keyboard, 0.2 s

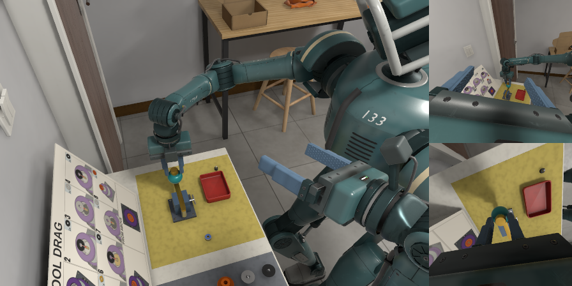R -131 735 656, 1 100 0, 98 -1 19, 31. L 109 380 360, -66 11 74, 72 38 59, 110. Base. Camera 841, -1 69 72, 100 2 0

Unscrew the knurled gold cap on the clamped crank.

R> e11
